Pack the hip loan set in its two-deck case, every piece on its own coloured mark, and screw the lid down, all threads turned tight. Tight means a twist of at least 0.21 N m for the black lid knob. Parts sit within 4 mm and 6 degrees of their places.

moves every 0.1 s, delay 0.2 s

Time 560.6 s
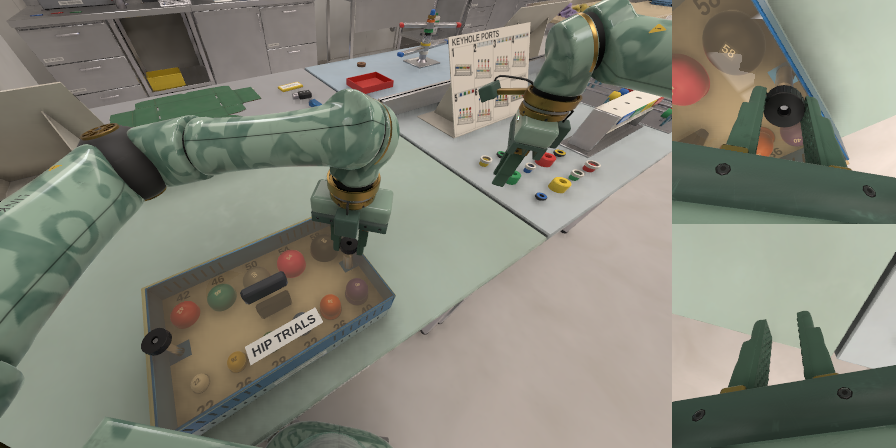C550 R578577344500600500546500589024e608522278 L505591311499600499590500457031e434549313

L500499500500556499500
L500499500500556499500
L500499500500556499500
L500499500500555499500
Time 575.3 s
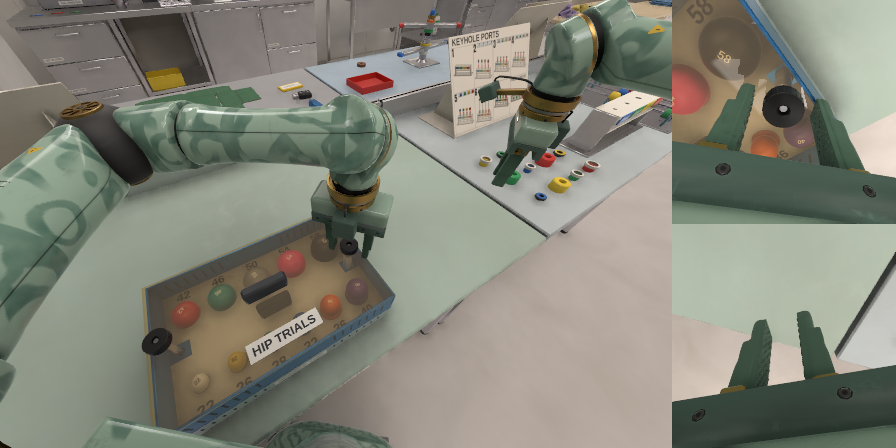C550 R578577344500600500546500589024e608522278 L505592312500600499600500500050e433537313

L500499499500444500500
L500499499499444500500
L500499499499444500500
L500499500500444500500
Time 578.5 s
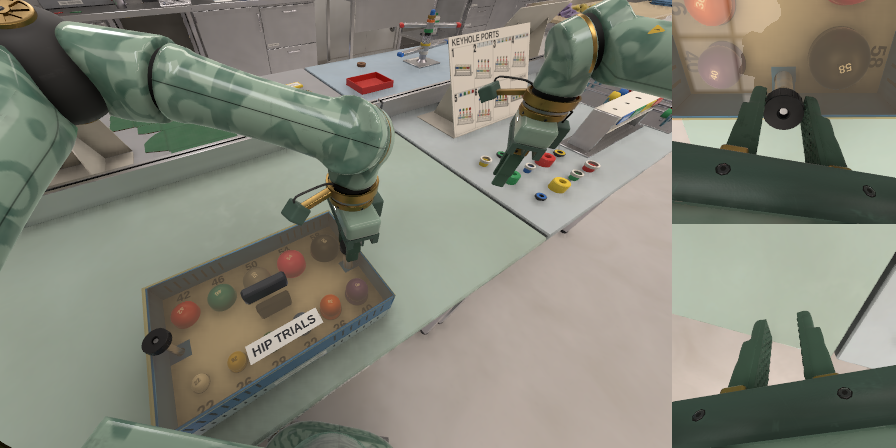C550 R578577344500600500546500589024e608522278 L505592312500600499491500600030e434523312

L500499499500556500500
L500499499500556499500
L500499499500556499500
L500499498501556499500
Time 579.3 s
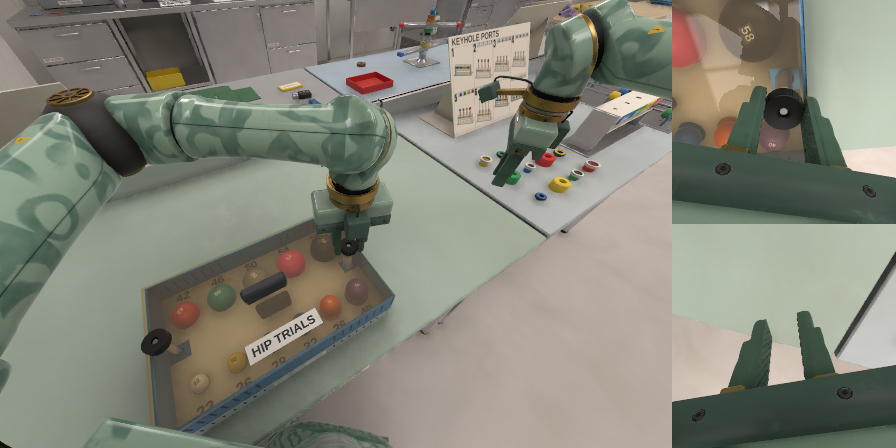C550 R578578344500600500546500589024e608522278 L505592312500600500599500489030e433540313

L499499499500535500500
L498499499500526500500
L499499499500524500500
L499499499500523500500
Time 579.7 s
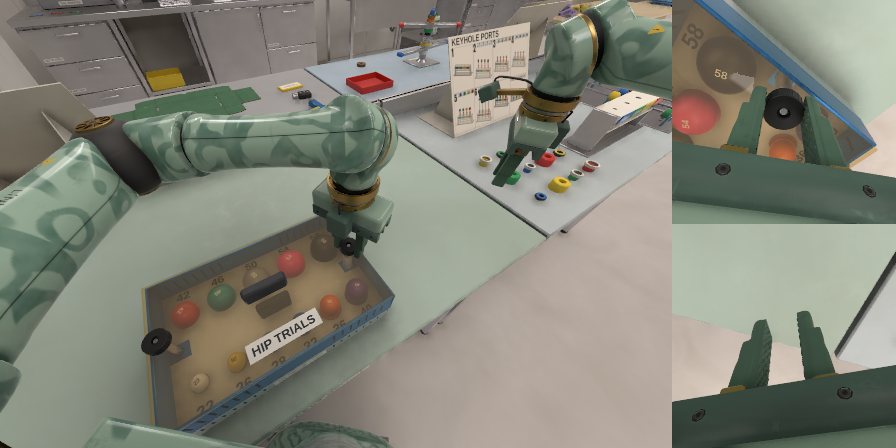C550 R578577344500600500546500589024e608522278 L505592312500600500580500439030e433546313

L499499499500523500500
L499499499500523500500
L499499499500523500500
L499499500500523500500
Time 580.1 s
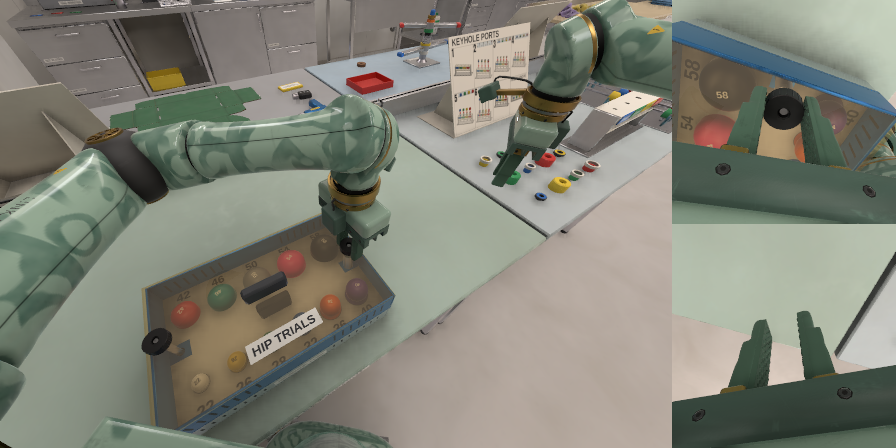C550 R578577344500600500546500589024e608522278 L505592312500600500553500416030e434549313

L499499500500523500500
L499499500500523500500
L499499500500523500500
L499499500500523500500
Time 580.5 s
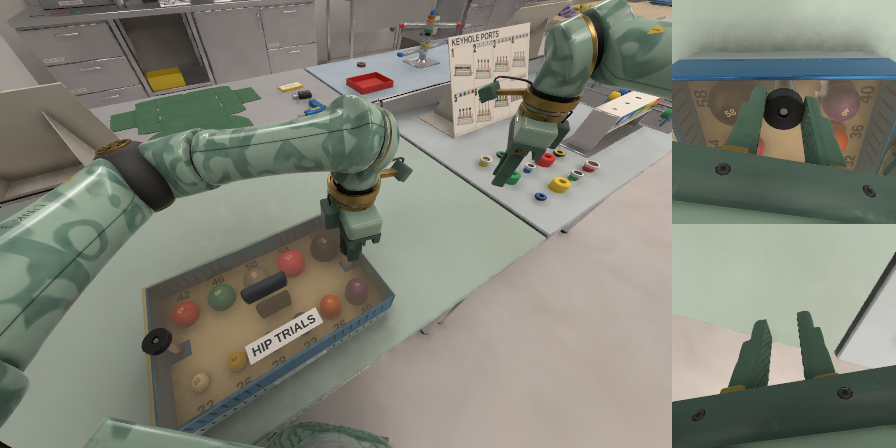C550 R578577344500600500546500589024e608522278 L505592312500600500517500401030e435553312

L500499500500523500500
L500499500500517500500
L500499500500508500500
hold
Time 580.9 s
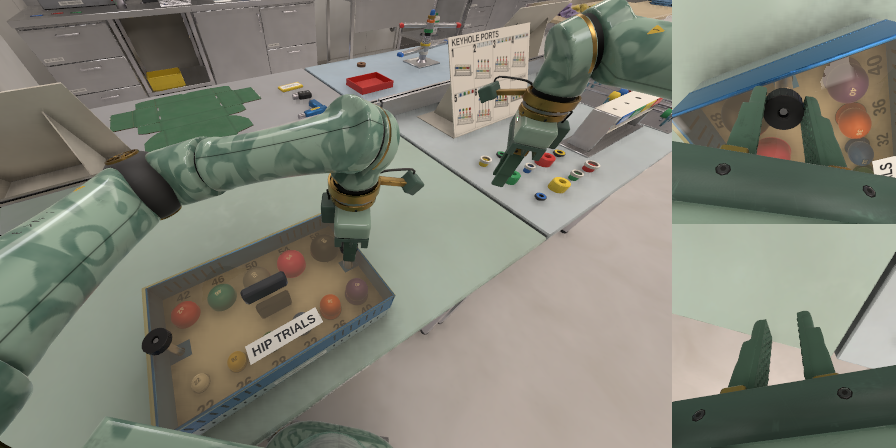C550 R578577344500600500546500589024e608522278 L506592312500600500488500401030e436555312

hold
L500499500500478500520
L500499500500456500500
L500499499500447500500e495482503
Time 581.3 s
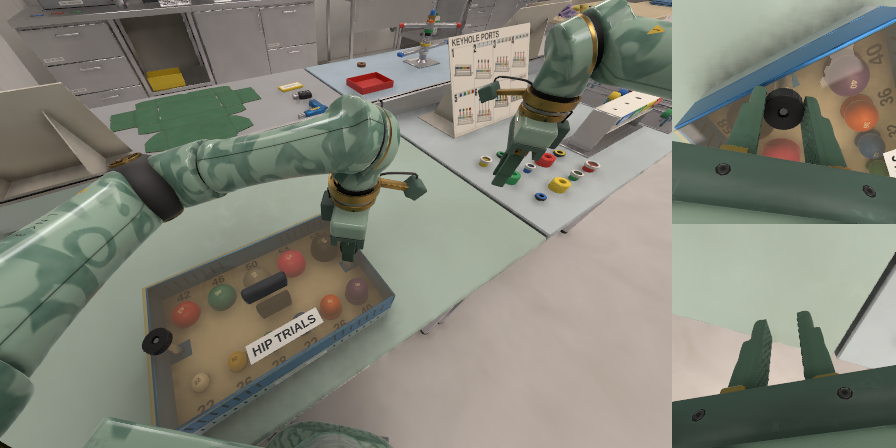C550 R578577344500600500546500589024e608522278 L506592312500600500495500400032e436554312

L500499499500447500500
L499499499500448500500
L499499499500448500500
L500500499500448500500
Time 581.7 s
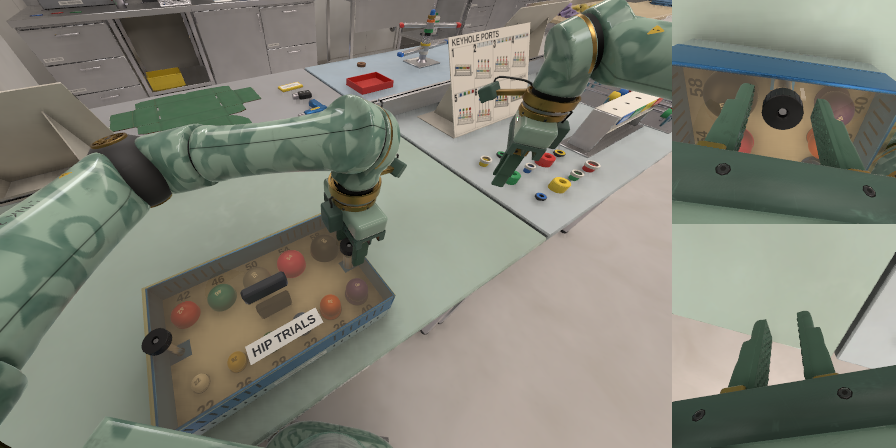C550 R578577344500600500546500589024e608522278 L506592312500600500560500420050e434546313

L500500500500448500500
L500499500500448500500e499484500
L500499499500448500500
L500499499500448500500
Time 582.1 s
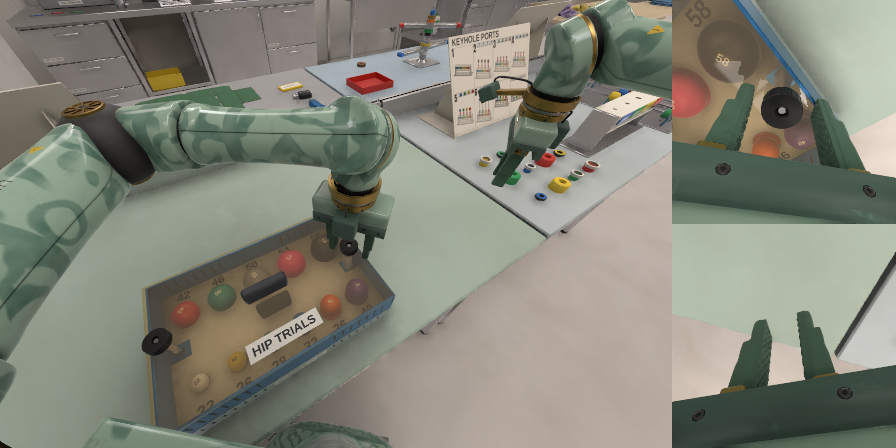C550 R578577344500600500546500589024e608522278 L505592312499600500600501496050e433538313

L500499499500451500500
L500499499500469500500
hold
hold
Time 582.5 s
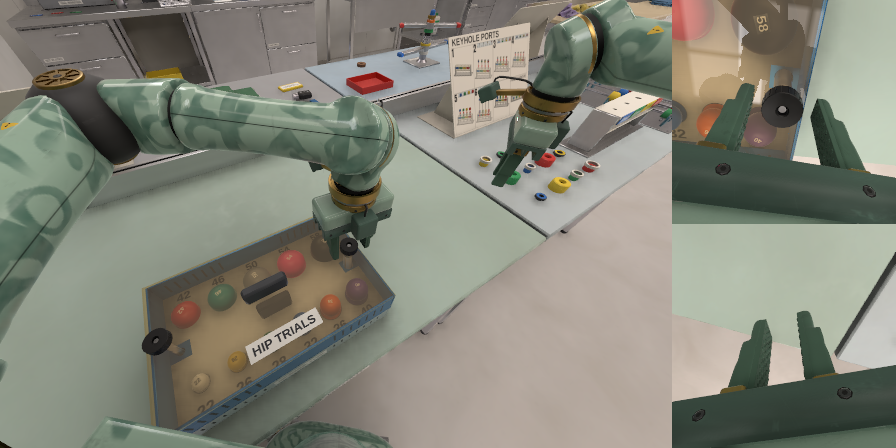C550 R578577344500600500546500589024e608522278 L505592312499600500582501557050e434531313

hold
L499499499500505500460
L499499499500514500460
L500500500500521500460
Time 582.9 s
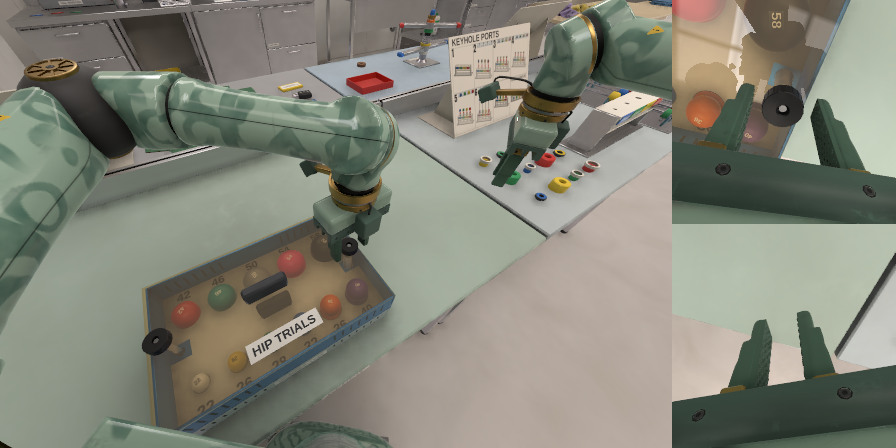C550 R578577344500600500546500589024e608522278 L505592312499600500582501558050e434531313

L500500500500524499490
L500500500500524499490
L500500500500523500490
L501500500500523500500
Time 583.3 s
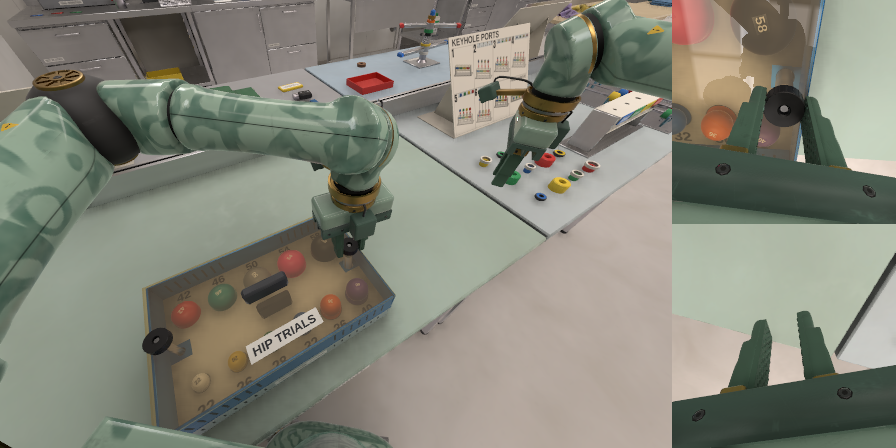C550 R578577344500600500546500589024e608522278 L505592312500600500597500526031e433534313

L501500500501524500500
L500500500501521500500
L500499499500516500500
L500499499500513500500
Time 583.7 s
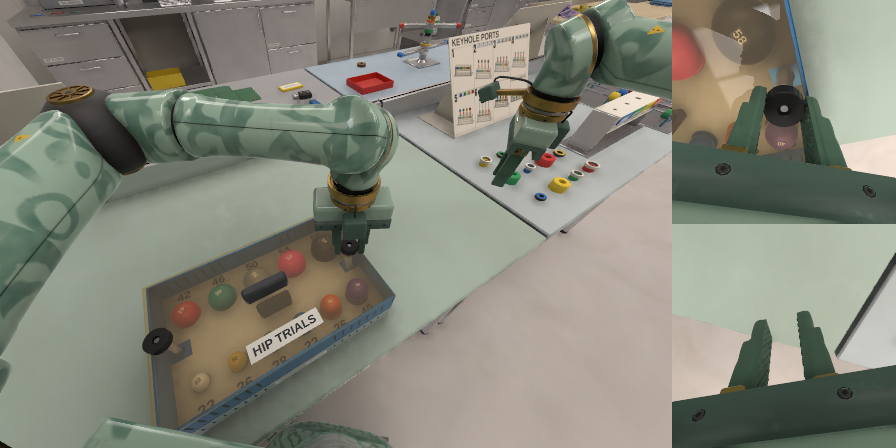C550 R578577344500600500546500589024e608522278 L505592312499600500600501497031e433537313

L500499499500512500500
L501500499500511500500
L500500499500510500500
L501500500500515500500
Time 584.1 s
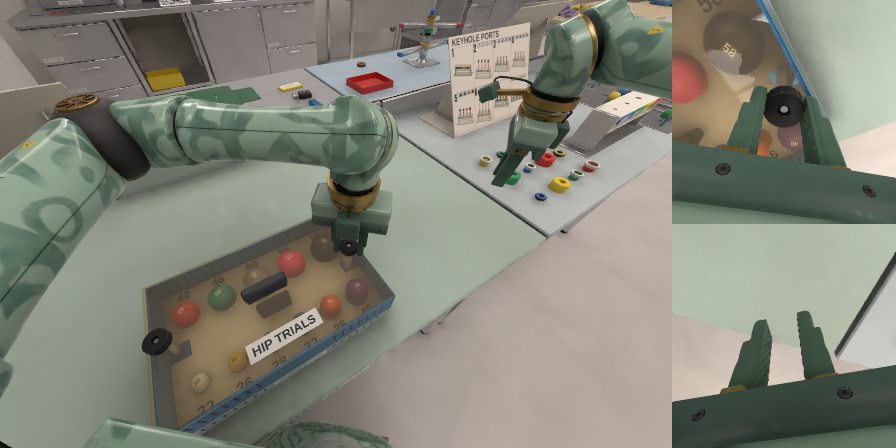C550 R578577344500600500546500589024e608522278 L505592312499600500597501476029e433539313

L500499500500524499500
L500499500500531499500
L500500500500497500500
hold
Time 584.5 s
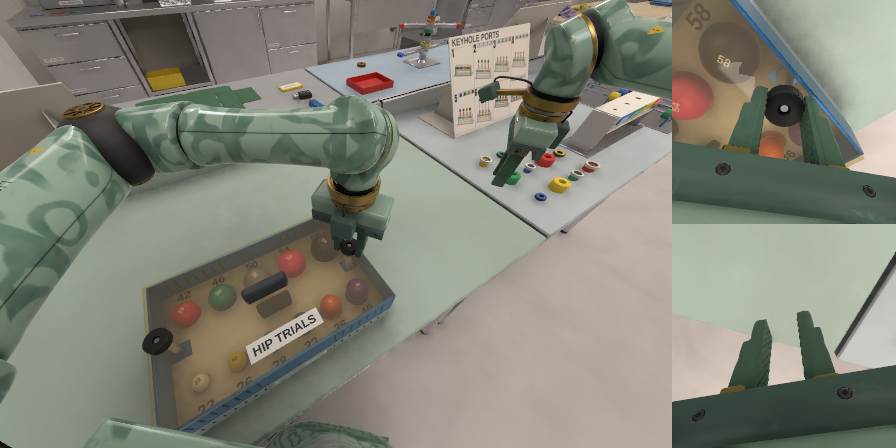C550 R578577344500600500546500589024e608522278 L505592311500600500587500451029e433542313

hold
L500500499500499500490
hold
hold
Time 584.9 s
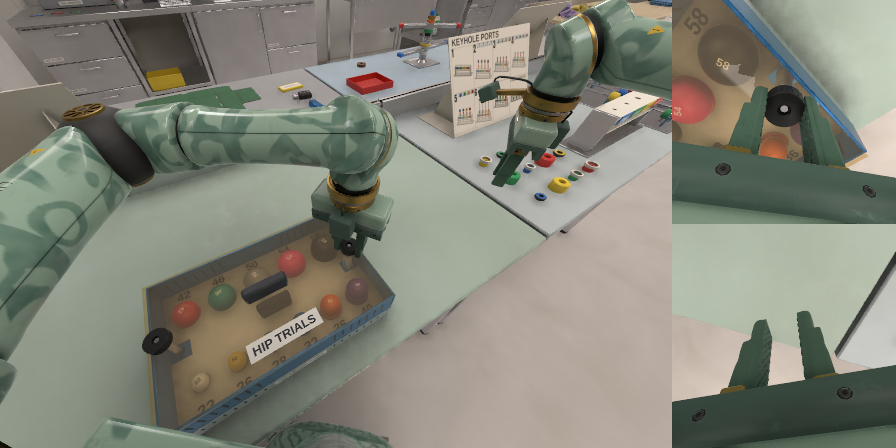C550 R578577344500600500546500589024e608522278 L505592312500600500591500458028e433541313

L500500499500502500500
L500500499500506500500
L500500499500509500500
L500500499500509500500
L500500499500507500500
hold
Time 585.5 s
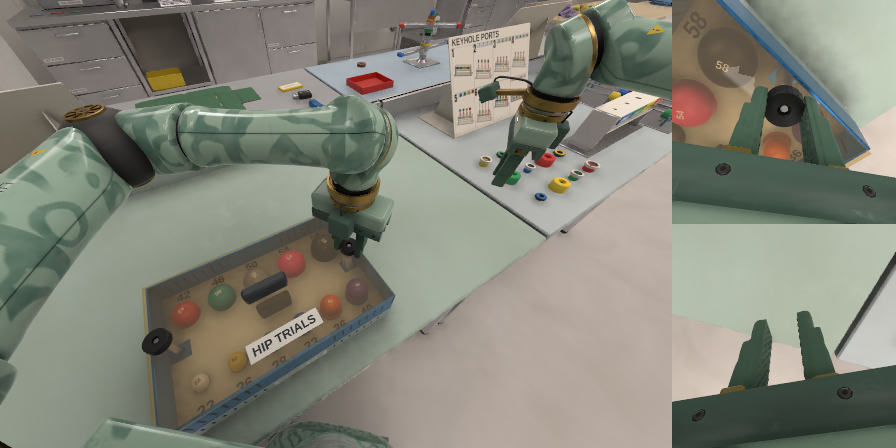C550 R578577344500600500546500589024e608522278 L505592312500600500588500452028e433542313

hold
L500500499500502500540
L500500499500502500540
L500499500500501500537
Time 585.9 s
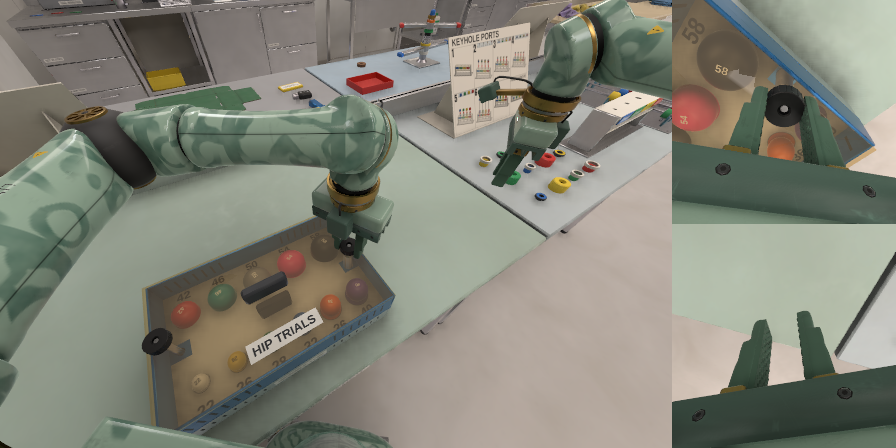C550 R578577344500600500546500589024e608522278 L505592311499600500586500449033e433542313

L500499500
L499493499
L497478499
L488464498
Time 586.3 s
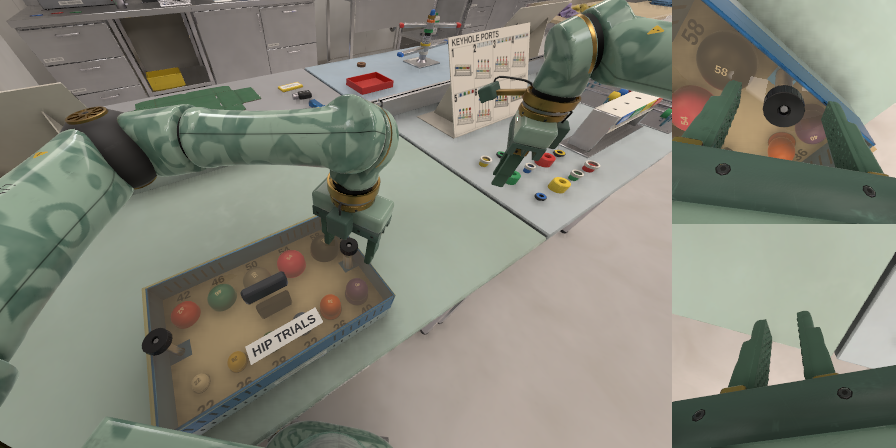C550 R578577344500600500546500589024e608522278 L505592311499600500586500448070e433541313

L470461495
L459464493
L461471494
L473481496
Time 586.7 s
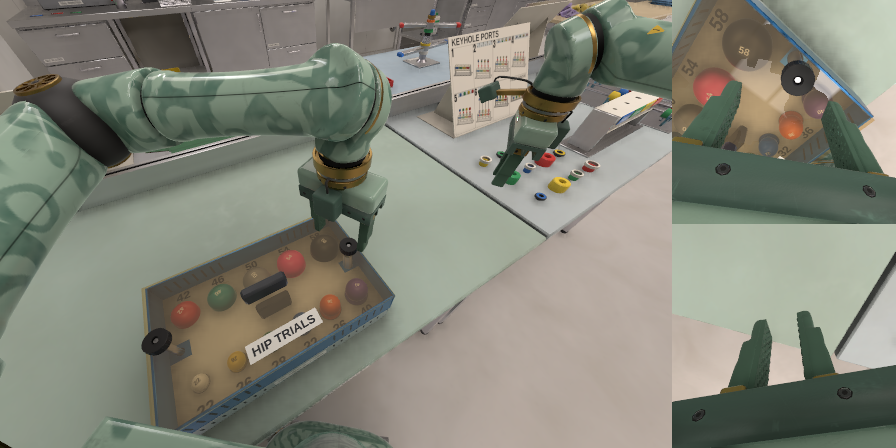C550 R578578344500600500546500589024e608522278 L497578310500600500586500448070e422529311

L487491497
hold
hold
hold
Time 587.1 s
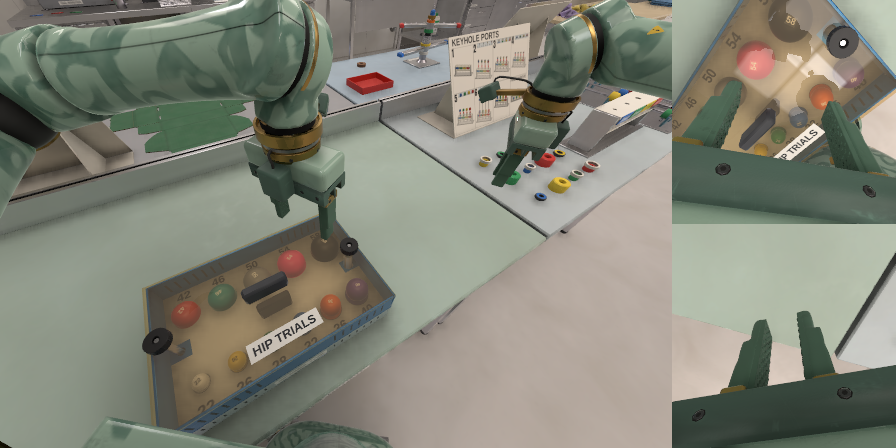C550 R578578344500600500546500589024e608522278 L487571309500600500586500448070e416526309

hold
hold
hold
hold
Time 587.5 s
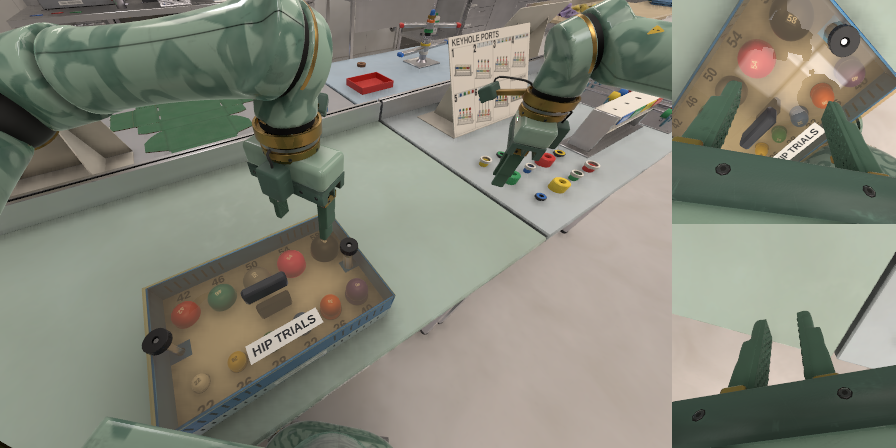C550 R578577344500600500546500589024e608522278 L487571309499600500586500448070e416526309

hold
hold
hold
hold
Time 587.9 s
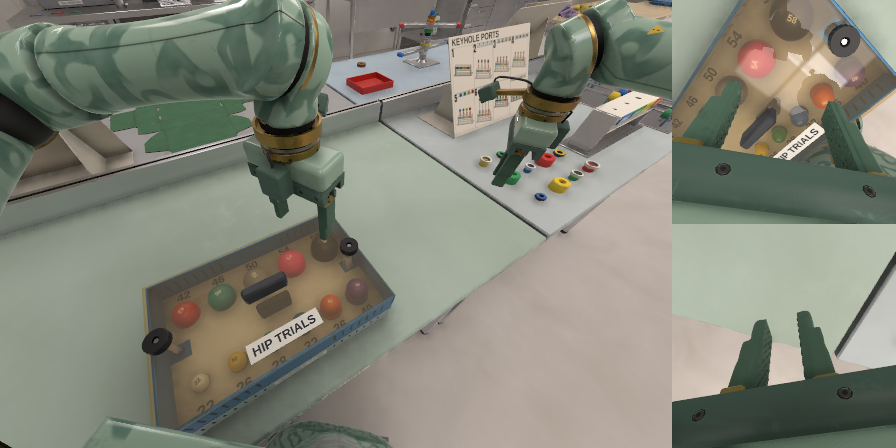C550 R578577344500600500546500589024e608522278 L487571309499600500586500448070e416526309

done
